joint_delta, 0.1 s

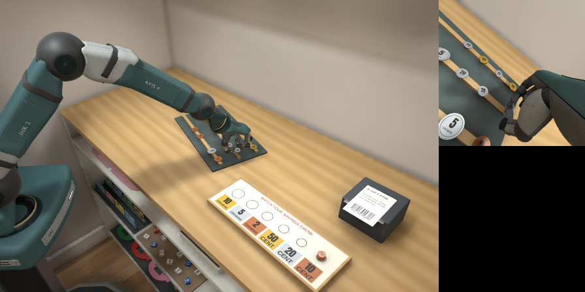R joints -26 37 95 12 0, 626 293 30, 0 0 -100, 90 44 0, 7, tips 18 31 107, 18 61 108, 6 44 68. Torso joints 553. Camera 605 -563 694, -3 80 -60, 100 0 -6

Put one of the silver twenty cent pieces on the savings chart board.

R527485502513498493t500506497i501494497m500500498
